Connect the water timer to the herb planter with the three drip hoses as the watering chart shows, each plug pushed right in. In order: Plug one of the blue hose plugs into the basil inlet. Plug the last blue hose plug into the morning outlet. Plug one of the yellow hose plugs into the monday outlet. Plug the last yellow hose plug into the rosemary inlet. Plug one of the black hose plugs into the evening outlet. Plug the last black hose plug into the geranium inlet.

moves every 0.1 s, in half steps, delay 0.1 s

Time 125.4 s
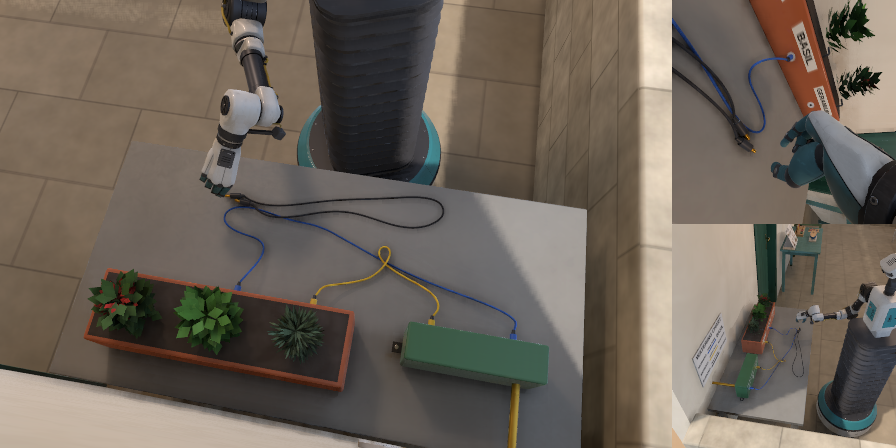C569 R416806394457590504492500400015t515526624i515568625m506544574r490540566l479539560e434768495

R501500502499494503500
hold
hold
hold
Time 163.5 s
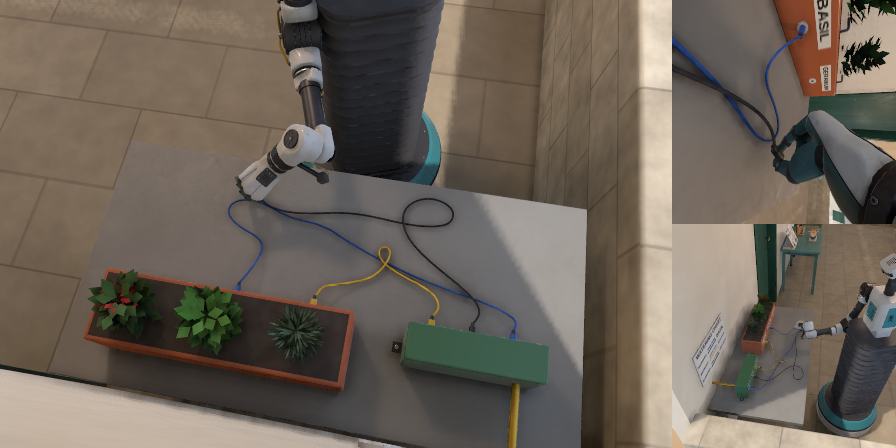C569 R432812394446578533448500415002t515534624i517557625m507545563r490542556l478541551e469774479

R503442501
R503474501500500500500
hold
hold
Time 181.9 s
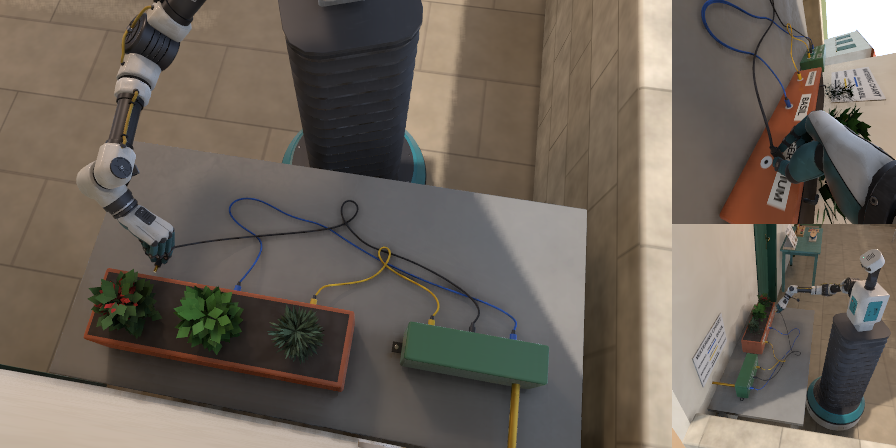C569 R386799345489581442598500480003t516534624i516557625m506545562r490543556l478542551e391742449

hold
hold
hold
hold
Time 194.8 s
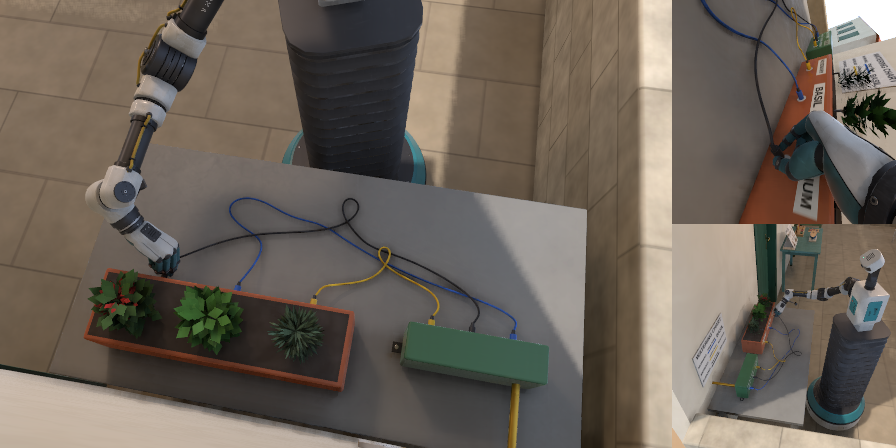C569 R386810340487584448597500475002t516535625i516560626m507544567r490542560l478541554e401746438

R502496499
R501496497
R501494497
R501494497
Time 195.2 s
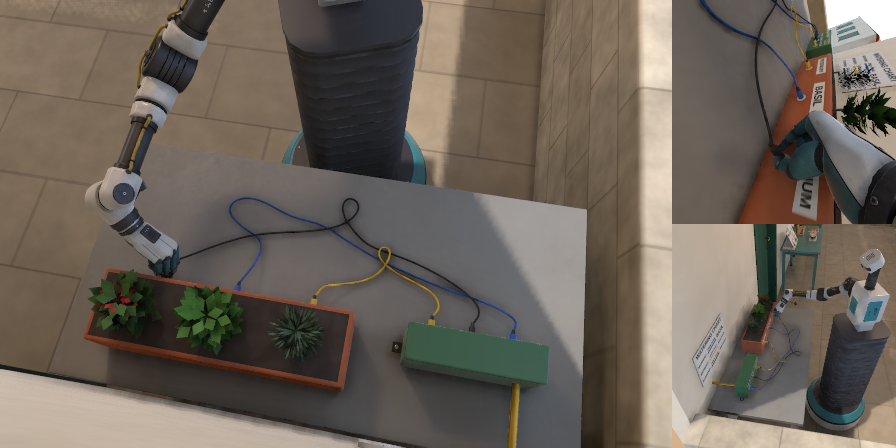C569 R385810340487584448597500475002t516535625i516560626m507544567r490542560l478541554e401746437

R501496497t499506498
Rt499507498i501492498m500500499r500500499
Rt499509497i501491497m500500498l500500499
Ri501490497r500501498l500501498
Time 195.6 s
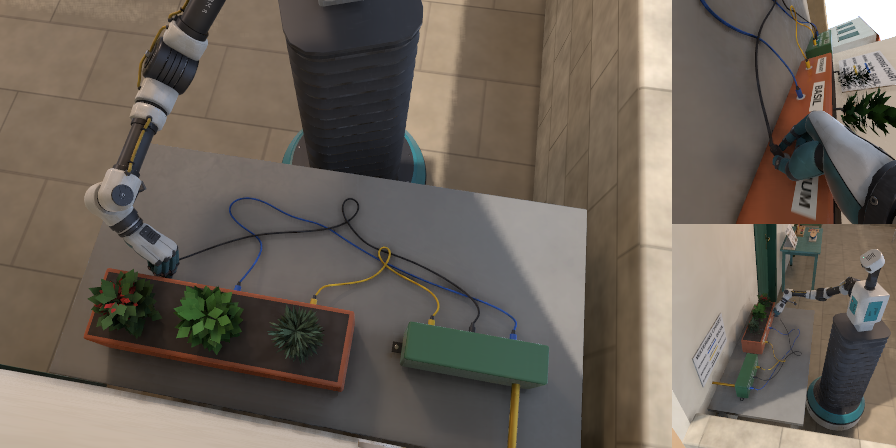C569 R385810339487584448597500475002t516536624i516560626m507544567r490542559l478541554e402745436

Rt499511497i501489497m500501498r500501498
Rt500512496i502488496m500501498r500501498l500501498
R503496501
R503496507
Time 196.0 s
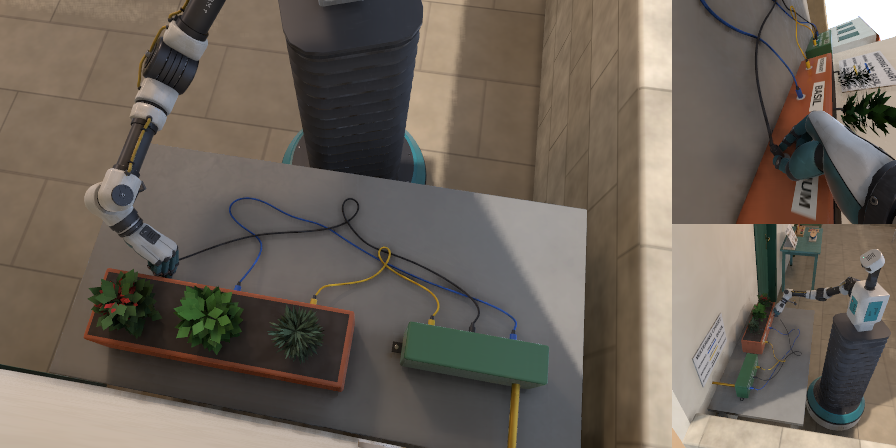C569 R385810339487584448597500475001t516536624i516559626m507545564r490543557l478542551e402745436

R504496513t500511496
R506496517t500508497i501492497
R506494513t499505498i500495498l501500501
R505494511m499499502r500499501l501499502
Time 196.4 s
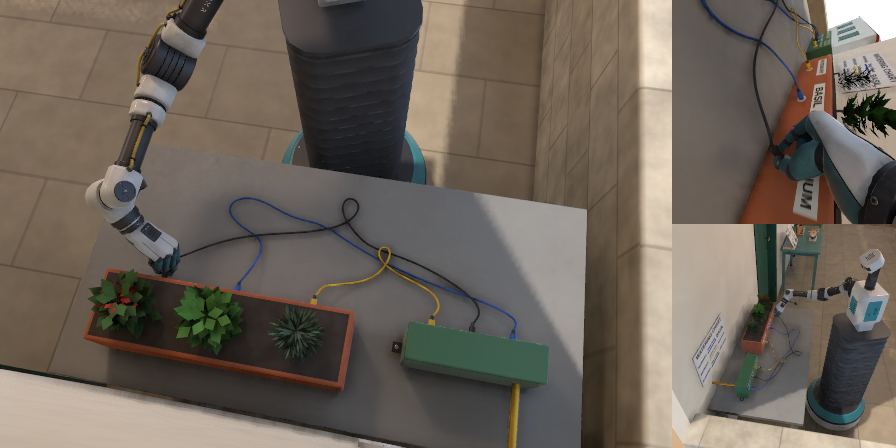C569 R386810341487584448597500475002t515536624i516560625m507545563r490543556l478542551e400746439

R503496505r500499502
R502496499t501506499i501494499m500499502
R502496495
hold
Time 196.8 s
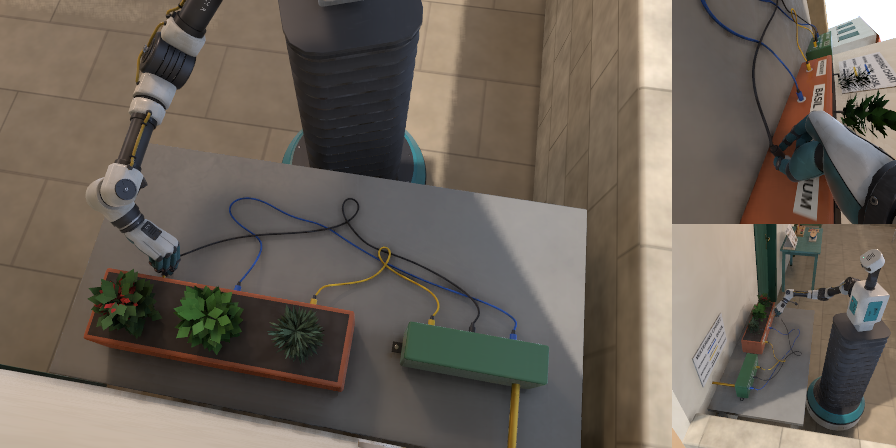C569 R386810341487584448597500475002t515536624i516560626m506544565r490542558l478541553e400746440

hold
hold
R501496502
hold
R500496500
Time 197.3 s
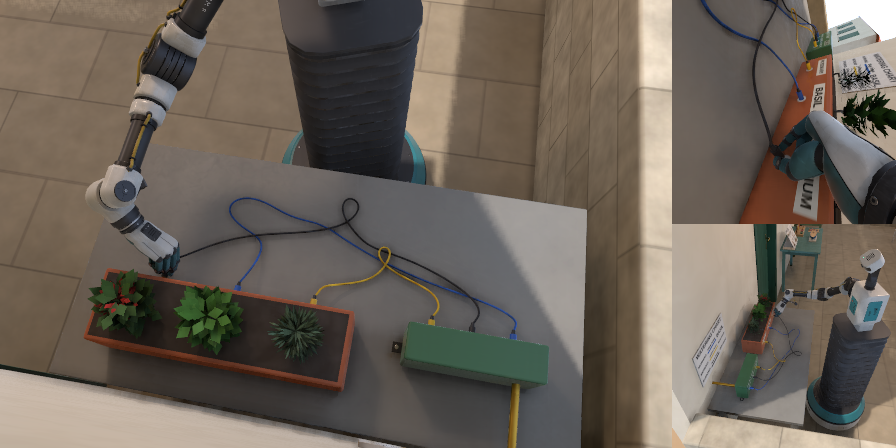C569 R386810341487584448597500475001t515536624i516560626m507544566r490542558l478541553e400746439

hold
R501496497
hold
R501496497
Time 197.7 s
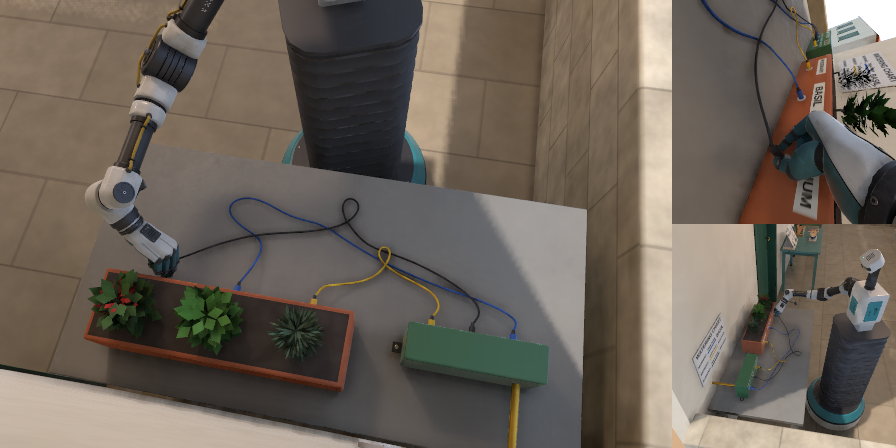C569 R385810340487584448597500475001t515536624i516560626m507544566r490542558l478541553e401746438

hold
R504494498
R504496498
R502496499
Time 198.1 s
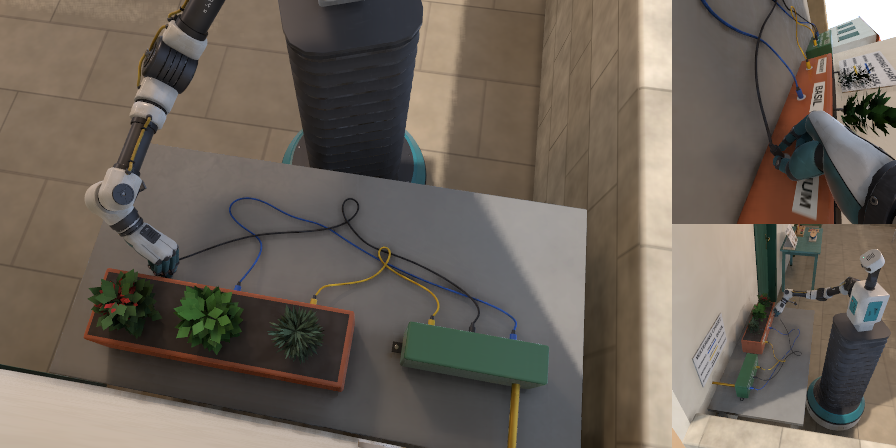C569 R385810339487584448597500475001t516536625i516560626m507544566r490542558l478541553e401746437

R500498500t499506498i501493498m500500501r500500501l500500501
R500496500t499507498i501492498
R499494498t499508497i501491497m500501499r500500499l500500499
Rt500509497i502490497m500501498r499501498
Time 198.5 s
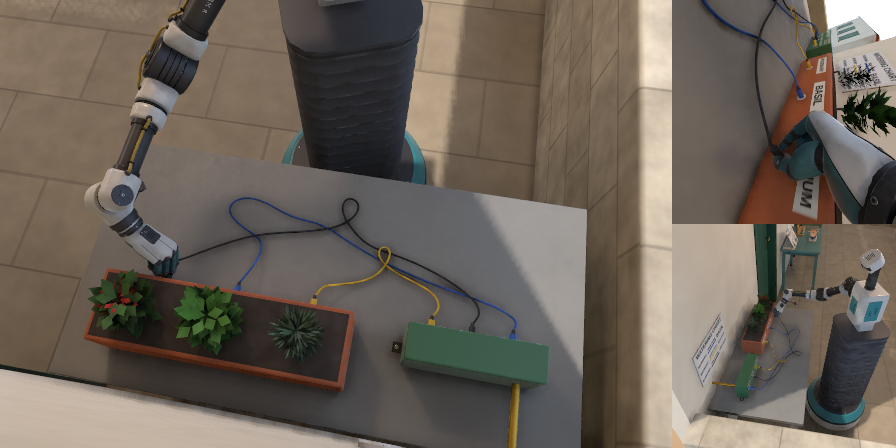C569 R385810339487584448597500475001t516536624i516560626m507544566r490542559l478541554e402745436

R501494497t500510497i502489496m500501498l500501498
Rt500511497i502488496m500500498r500501498
R503496496t500511496
hold
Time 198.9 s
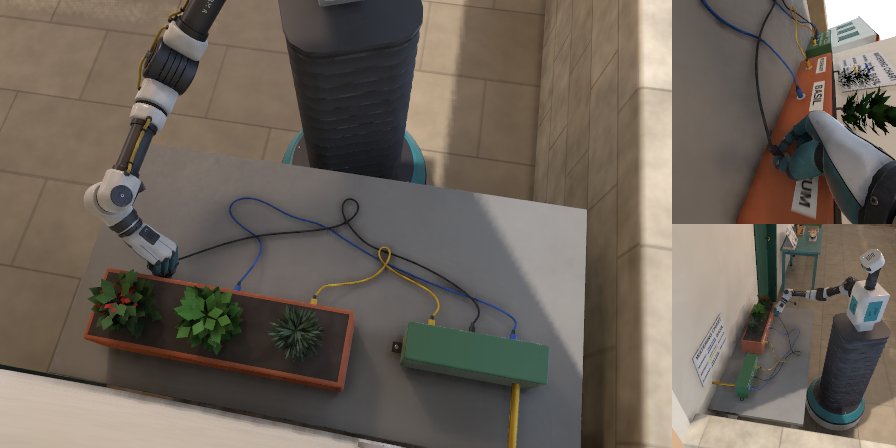C569 R385810339487584448597500475001t516536624i517559626m507545564r490543557l478542552e402745436

hold
R502496499
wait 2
R502496499496500502500t500516495i502484494
R501494497492500502500t500517494
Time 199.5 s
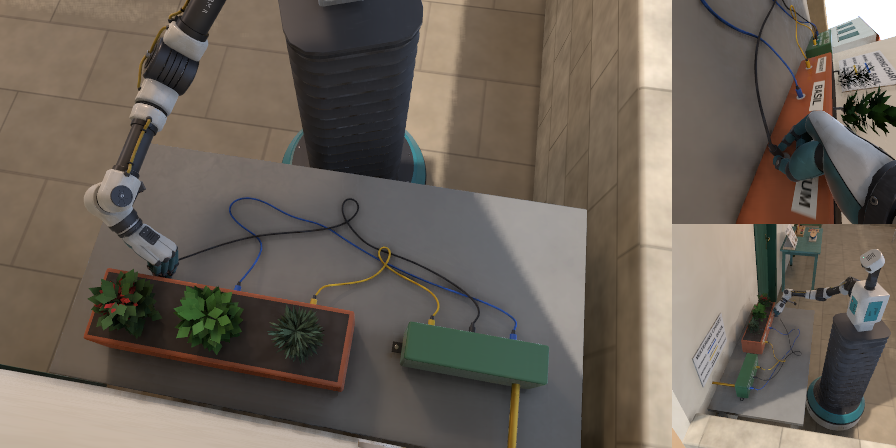C569 R385810339487584448597500475001t516536624i517559626m507545563r490543556l478542551e402745435

R501494497488500503500i502483493l500500499
R502496495484500503500
R501496493484500503500
R500496491484500503500
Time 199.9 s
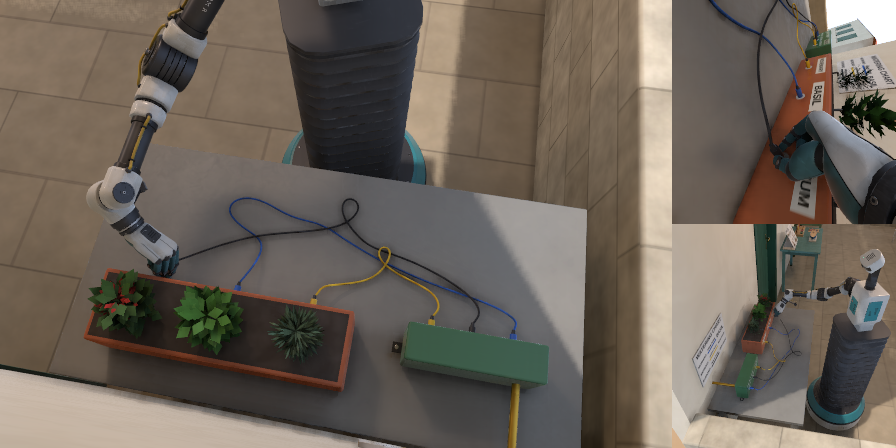C569 R385810339486581443597499475000t516536624i516559625m507545563r490543556l478542551e401746438

R500496491487500504500
hold
R501496493495500503500
hold
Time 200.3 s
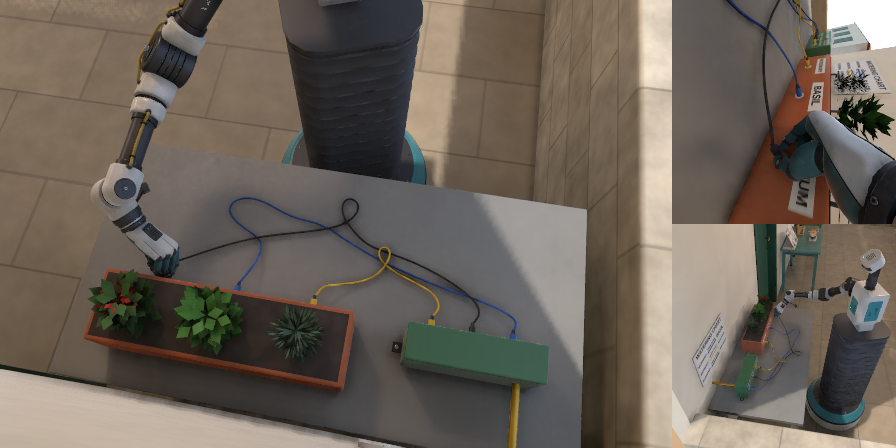C569 R385810338484576436597499475000t516536624i516559625m507545563r490543556l478542551e400747441

hold
R501496497
R503496501t499513496i502487496
R504496503t500504499i501495499
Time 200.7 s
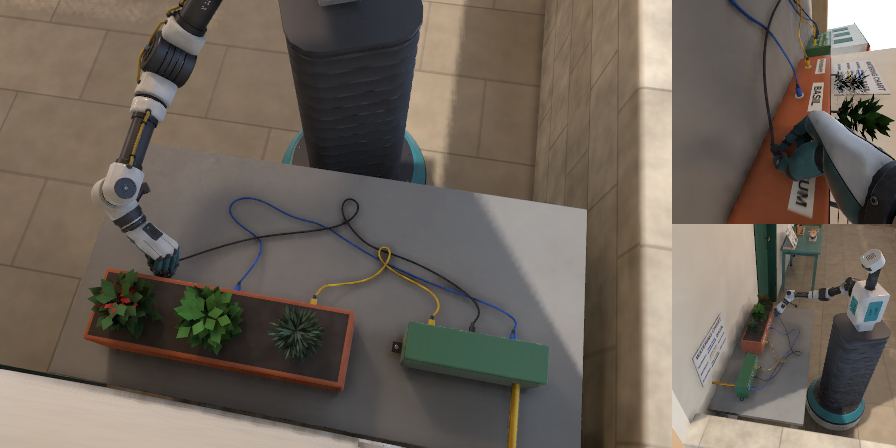C569 R385810338484575436597499475000t516536624i516558625m507545563r490543556l478542551e400747441

Rt500499500i500501500
Rt501497500i500503500
Rt500496500i499505500
hold
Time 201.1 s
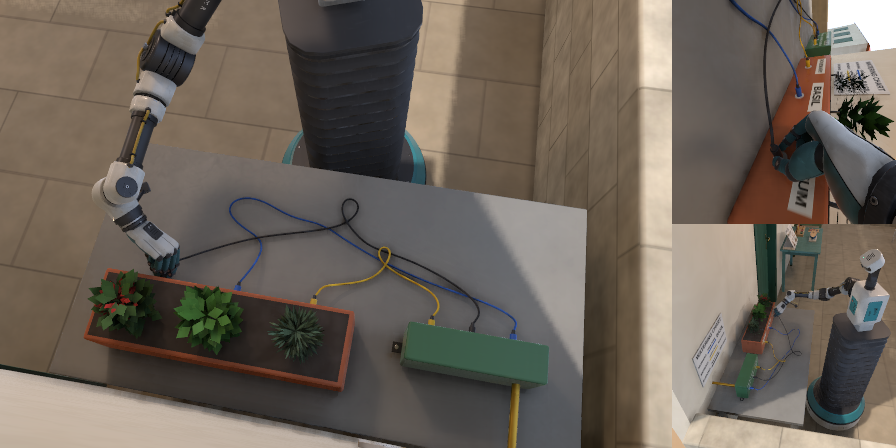C569 R385809338484575435597499475004t516534624i516560625m507545563r490543556l478542551e399747442

Rt500497500i500502500m500500501r500500501l500500501
Rt500498500m500500502r500498503l501498504
Rt499498500m500499507r500497504l500499503
Rm500499505r500500505l501498505
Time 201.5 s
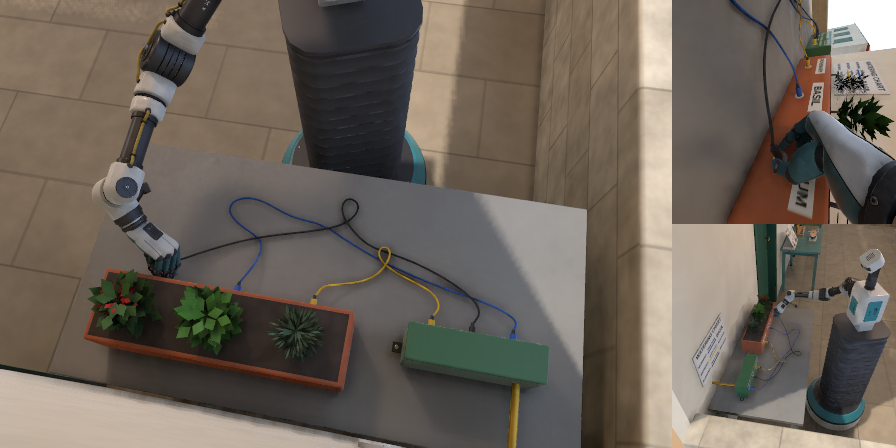C569 R385810338484575435597499475009t516530624i516564626m507545564r490542557l478541552e399747442

R503496505502500499500i499501500m500498505r500499503l500500503
R507500528510494497500m499499504r500500502l500500503
R510502548517488498500r500500502l500500502
R507500543515490499500r500500502
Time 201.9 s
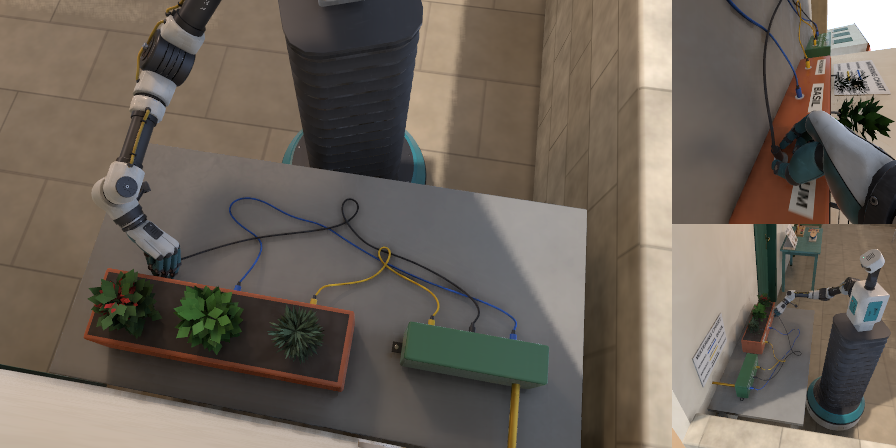C569 R385810340485576437597499476010t515529624i515565626m507542571r490541562l478540557e398747443

Rm500501502r500500502l501500501
Rr500500502l501500501
R503496501t500505500i501494500r500500502l501499501
hold
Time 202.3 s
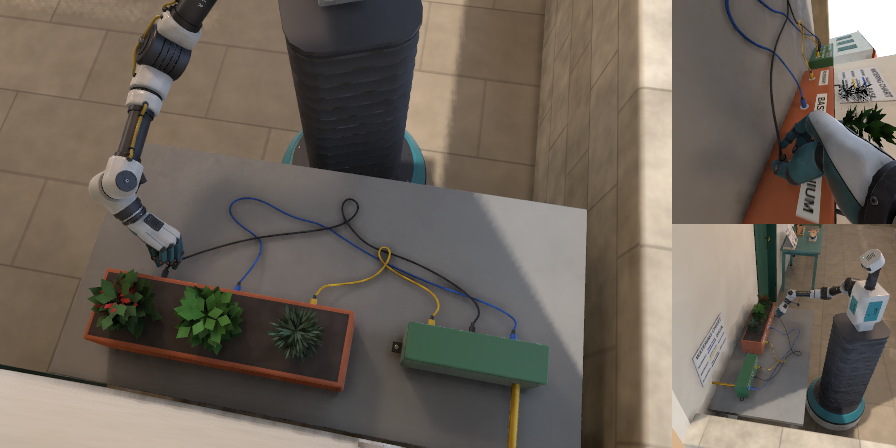C569 R386811345488580442598500481010t515529624i515565626m506543573r490541565l479540558e397746446

Rt500505500i501494500
Rt500502499i500496499
Rt500508498i501491497m500500499r500500499l500500499
Rt500503499i501495499m500501500r500499500l500501500
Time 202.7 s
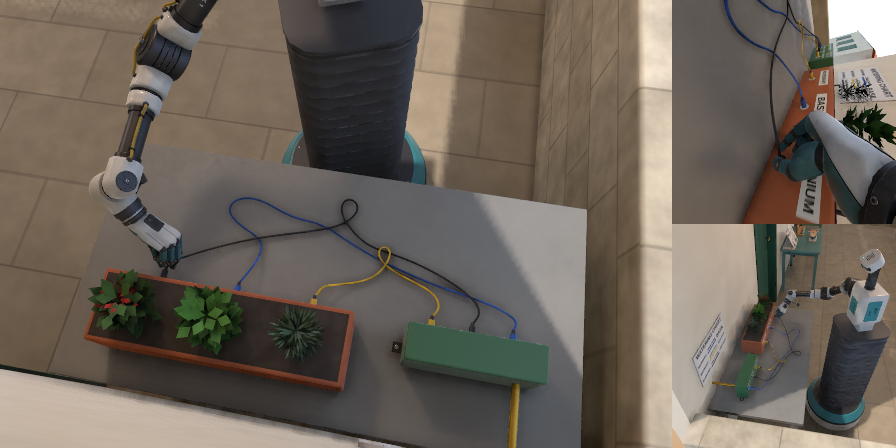C569 R386811345488580442598500481002t515535624i516559626m506543574r490541566l479539559e397746446

Rt500506498i501493498m500500499r500500499l500501499
Rm500500497r500500498l500501498
Rt500505499r500500497
R501496497m500500497r500500497l500500498
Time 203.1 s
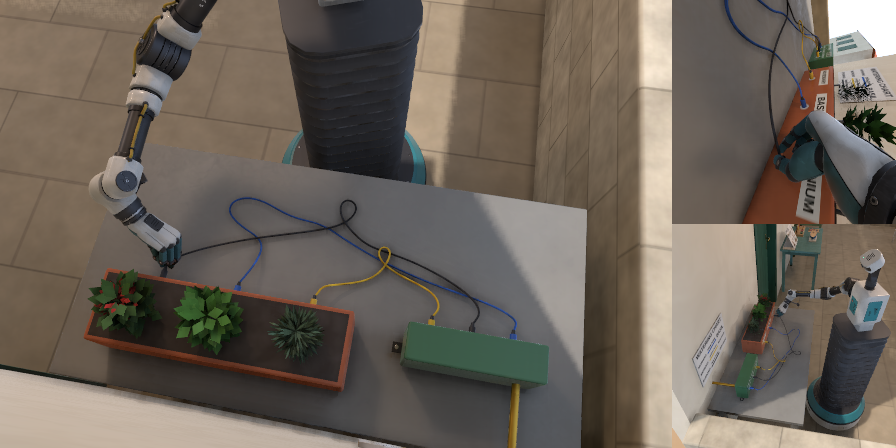C569 R386811345488580442598500481000t516537623i516556625m506544572r490540564l479540557e396746446

R500496491
R501496488
R499496485m500500499r500501499
R498496483
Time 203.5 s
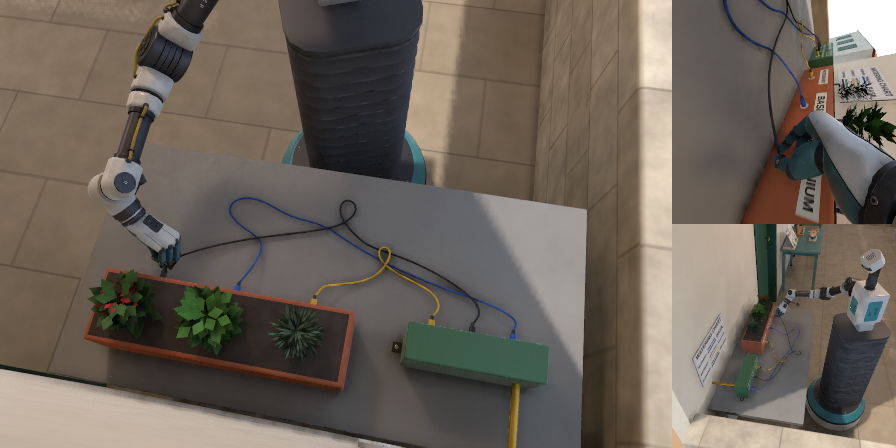C569 R386810344488581442598500481000t518538624i516556625m506544570r490540562l478540556e397746444

R498496481
R498496483t498505498i501494498
R498496483i501495499l500500499
R498496483t498505499
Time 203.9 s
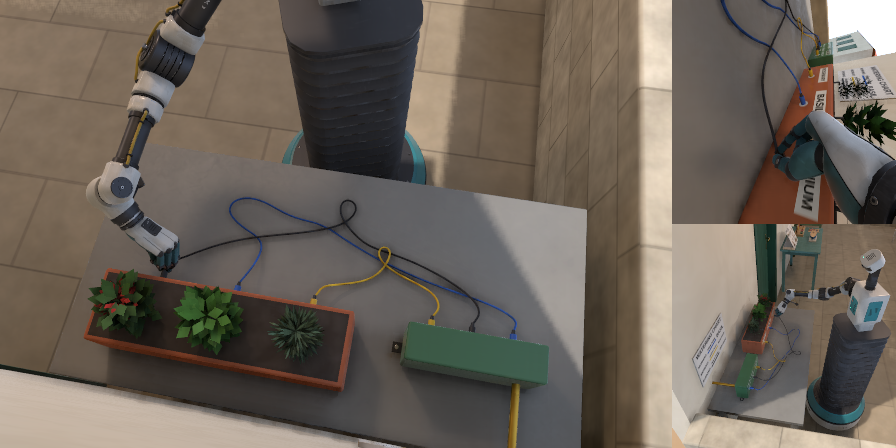C569 R385810343489581442598500481000t518537624i517555624m506544569r490541561l478540556e399746441

R498496483
R497496484
R495496485
hold
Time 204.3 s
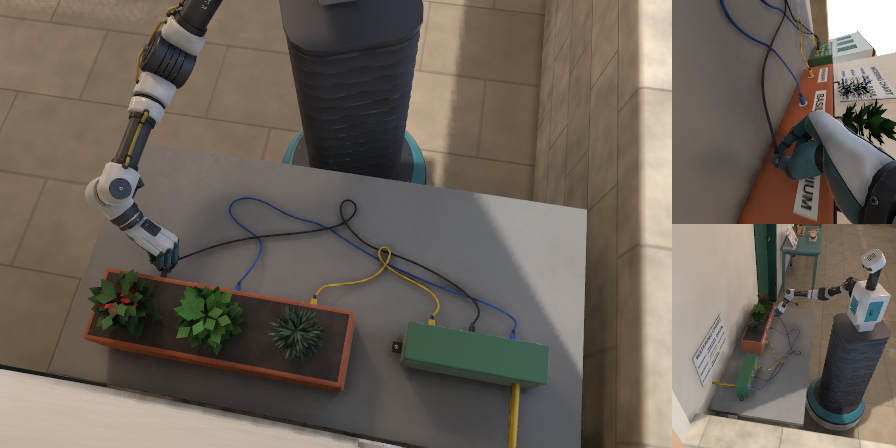C569 R385810342489581443598500481000t518537624i517555625m506544569r490541561l478540555e400746439

R498494486
R502496490
R503498496
R504498500
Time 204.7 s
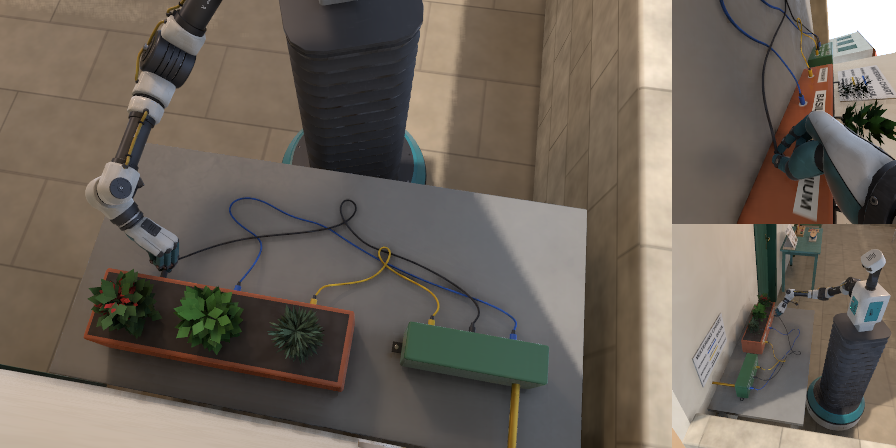C569 R386810342489581442598500481000t518537624i517555625m506544569r490541561l478540555e400746440

R506498504
hold
Rt499507498i501494498
Rt499508497i501492497
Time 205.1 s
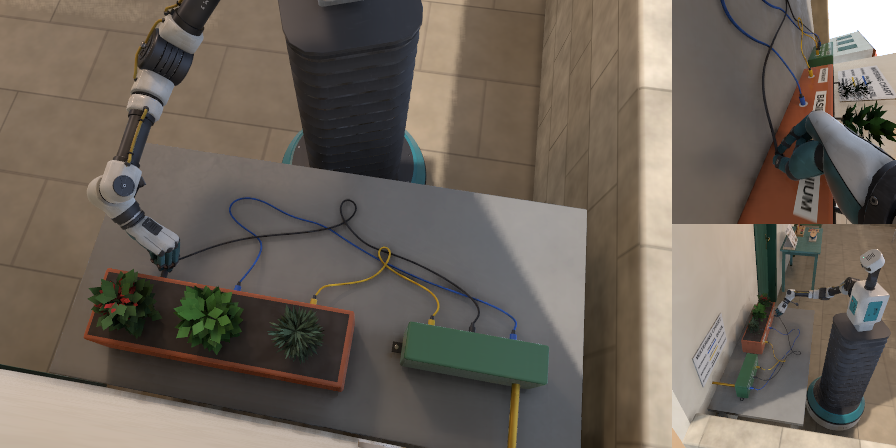C569 R386810343488581442598500481000t517537624i517555625m506544569r490541561l478540555e398746442

R503496501
Rt499510497i501490497m500500498r499500499l501501499
Rt500511496i502489496r499501498
R503494501t500509497i502492497m500500497r500500497l500501498
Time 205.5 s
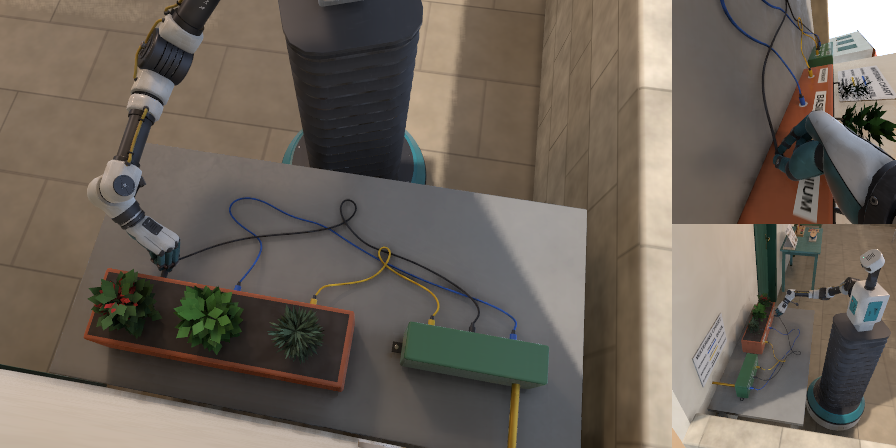C569 R386810343488580442598500481000t516537624i516554625m506544568r490541561l479540555e398746443

R502492499t499507498i501494498r500501498
R501494497
R499494494
R497496490t499506498
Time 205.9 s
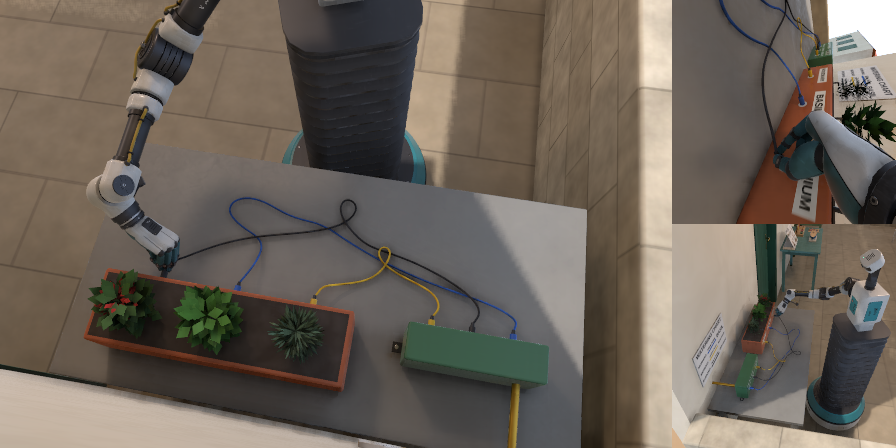C569 R386810343488581442598500481000t517538624i517555625m506544566r490542558l478541553e398746443

R498496487m500500501r500500501l501500501
R497496484r500499501
R498494483m500500502r500499501l500499501
Rr500499501l500499501
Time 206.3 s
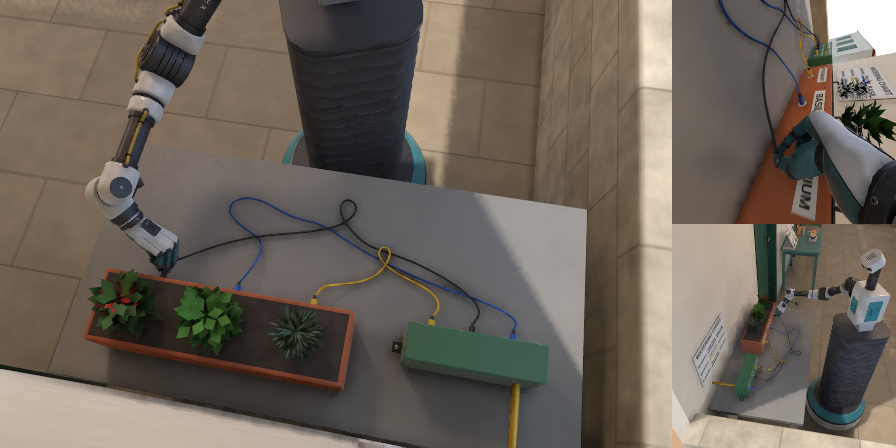C569 R385809342489581442598500481000t517538624i517555625m506544567r490542559l479541554e399746440

Rr500500501
R497496488m500500501r500500501l501500501
R496498491r500500501
R498500492
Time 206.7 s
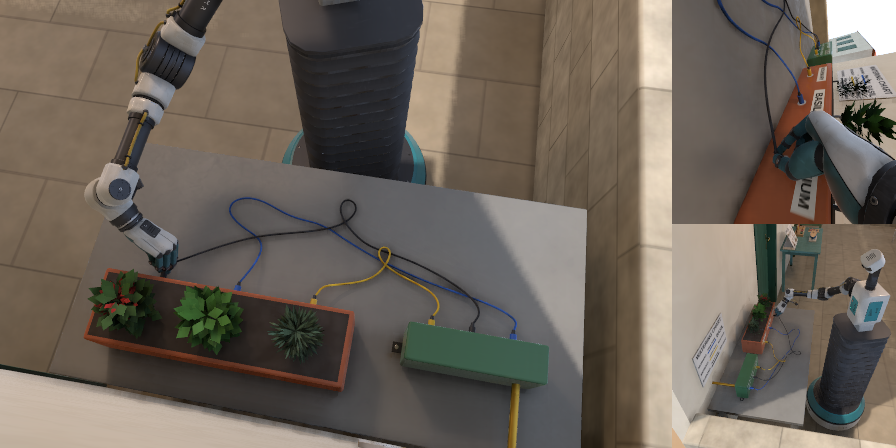C569 R385809341489581442598500481000t517538624i517555625m506544568r490541561l479540555e400745439

R499500494
R503500501
R504498505
R506498508
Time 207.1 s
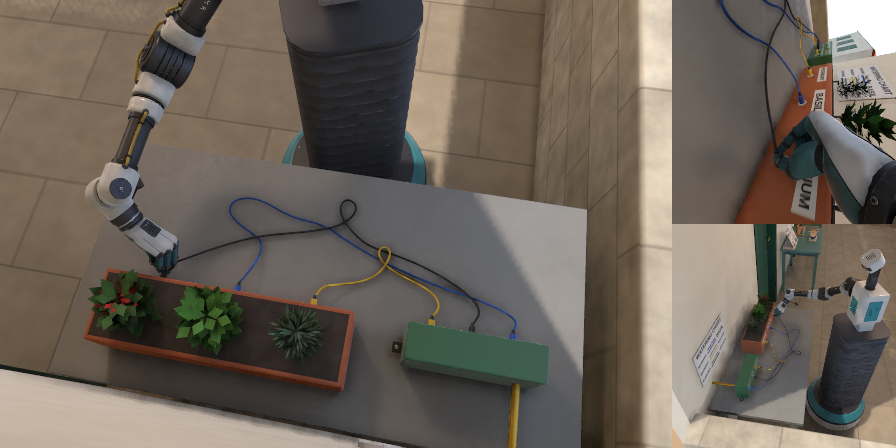C569 R385810342489580442598500481000t516538624i516555625m506544568r490541561l479540555e399746440

R507498510
hold
hold
hold
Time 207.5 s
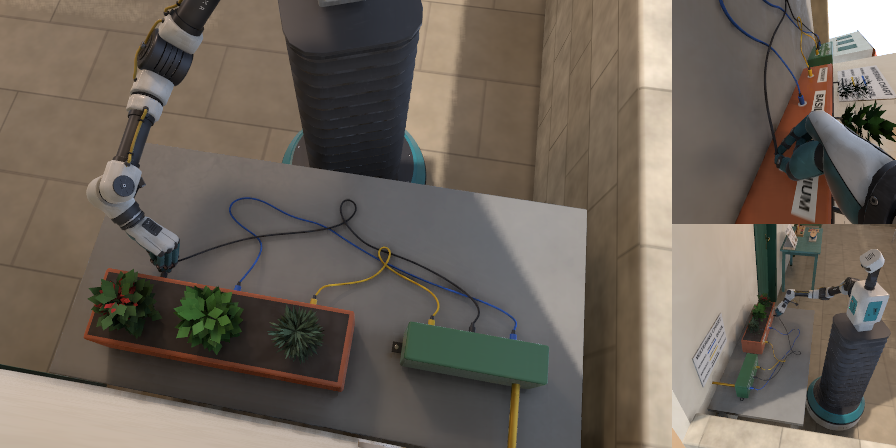C569 R386810342488580442598500481000t514538624i516554625m506544568r490541561l479540555e398746443

Rt501504499i501496499m500500501r500500501l500500501
Rt501497500i500503500m500500502r500500502l500500502
Rt501490501i499511501m500500502r500498503l500499503
Rt501488501i499513500m500500502r500499503l500499503
Ri499512500m500500502
Ri499505500m500500502r500500502
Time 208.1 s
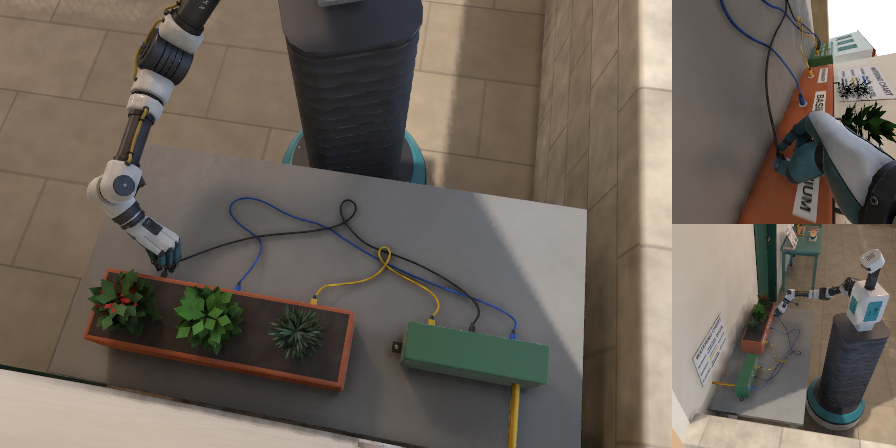C569 R386810343488580442598500481008t515530624i516563626m507544571r490540564l479539558e398746443

Rm500500502l500500501
Rm500500502r500500501
hold
hold
R496472520
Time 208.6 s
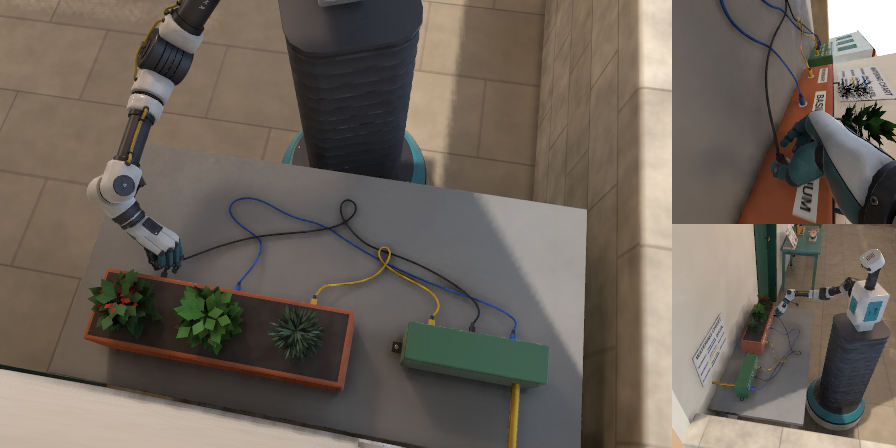C569 R386810343488580442598500481015t515526625i515568626m507544574r490540566l478539560e398746443

R489446541
R480430565
R478430575
R480442569
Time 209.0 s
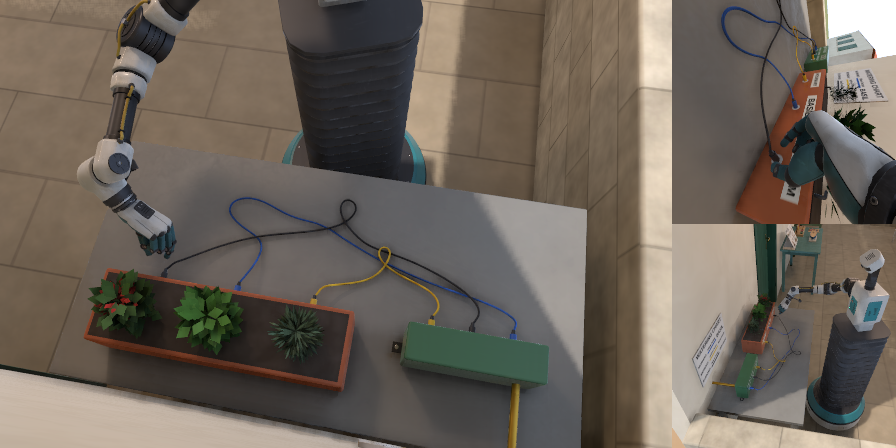C569 R383800351488580442598501480015t515526625i515568626m507544574r490540566l478539560e388740453

R484454554
R486464545
R487466542
R487470537
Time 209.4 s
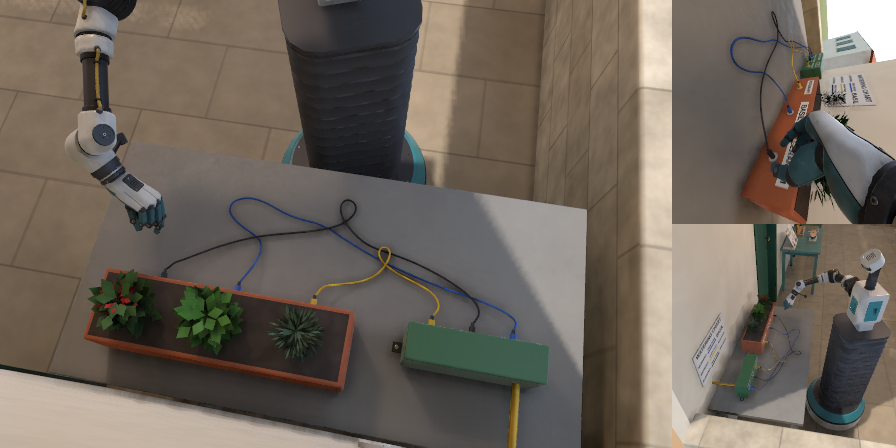C569 R379792362488580442598501481015t515526625i515568626m507544574r490540566l478539560e375717462

R489472532
R493478523
hold
hold
